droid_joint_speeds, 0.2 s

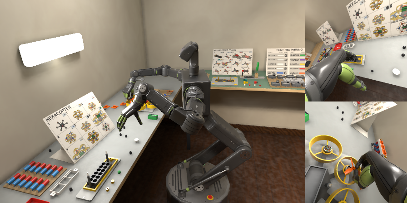R joints 83 59 -79 90 103 -62 -32, 530 -256 883, 2 -2 -100, 53 85 -1, 0, tips 17 37 106, 19 54 108, 7 44 66, -10 41 59, -22 40 54. L joints 97 86 -69 122 -105 92 -127, 402 399 1008, 0 -1 -100, -94 -35 1, 96, tips 15 12 123, 21 -106 124, 4 -106 125, -13 -107 122, -28 -104 102. Torso joints 317. Base. Camera 159 1434 1590, 10 -91 -39, -99 -7 -8

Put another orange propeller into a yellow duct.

[-0.25, 0.25, 0.18, 0.19, 0.21, 0.44, -0.25, 1.00, 0.000, 0.000, 0.000, 0.000, 0.000, 0.000, 0.000, 0.003, 0.005, 0.000, 0.000, 0.000, 0.000, 0.000, 0.000, 0.00, 0.00, 0.00, 0.00, 0.00, 0.00, 0.00, 0.00, 0.000, 0.000, 0.000, 0.000, 0.000, 0.000, 0.000, 0.000, 0.000, 0.000, 0.000, 0.000, 0.000, 0.000, 0.000, 0.000, 0.000, 0.000, 0.00]
